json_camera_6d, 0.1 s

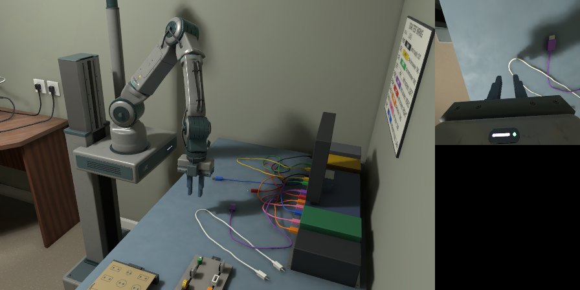R -74 157 1132, -5 94 35, 97 13 -21, 24. Base. Camera 710, 3 -90 -43
{"arm": {"position": [-0.074, 0.157, 1.132], "rotation": [0.240, -0.326, 0.914, 0.969, 0.132, -0.207], "gripper": 0.024}, "base": [0.000, 0.000, 0.000]}

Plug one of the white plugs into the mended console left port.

{"arm": {"position": [-0.070, 0.159, 1.128], "rotation": [0.223, -0.320, 0.921, 0.973, 0.125, -0.192], "gripper": 0.024}, "base": [0.000, 0.000, 0.000]}
